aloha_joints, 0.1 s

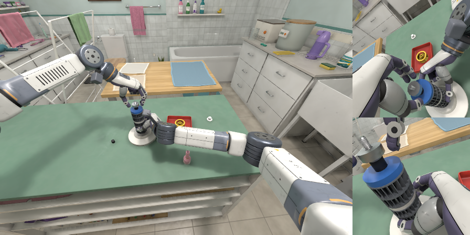R joints 62 17 -82 93 8 -52 134, 618 123 909, 27 78 -57, 94 -33 0, 49, tips 16 13 124, 24 77 125, 6 77 125, -10 43 56, -22 42 51. L joints 94 38 -86 77 114 -68 -39, 619 128 1039, 0 0 -100, -26 97 0, 40, tips 15 -20 124, 23 -74 126, 6 -74 125, -10 -40 62, -21 -40 56. Torso joints 670. Base. Camera 132 -8 1387, 74 -7 -67, -9 -100 0
[1.646, 0.664, -1.498, 1.348, 1.993, -1.179, -0.675, 0.41, 0.015, -0.020, 0.124, 0.023, -0.074, 0.126, 0.006, -0.074, 0.125, -0.010, -0.040, 0.062, -0.021, -0.040, 0.056, 1.074, 0.295, -1.438, 1.631, 0.144, -0.913, 2.331, 0.51, 0.016, 0.013, 0.124, 0.024, 0.077, 0.125, 0.006, 0.077, 0.125, -0.010, 0.043, 0.056, -0.022, 0.042, 0.051, 0.670, 0.000, 0.000, 0.000]

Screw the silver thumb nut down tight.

[1.701, 0.727, -1.578, 1.515, 1.796, -1.022, -0.218, 0.40, 0.015, -0.020, 0.124, 0.023, -0.074, 0.125, 0.006, -0.074, 0.125, -0.010, -0.040, 0.063, -0.022, -0.040, 0.058, 1.072, 0.296, -1.440, 1.628, 0.145, -0.912, 2.329, 0.35, 0.014, 0.036, 0.120, 0.024, 0.067, 0.124, 0.006, 0.066, 0.122, -0.011, 0.043, 0.056, -0.021, 0.041, 0.051, 0.670, 0.000, 0.000, 0.000]
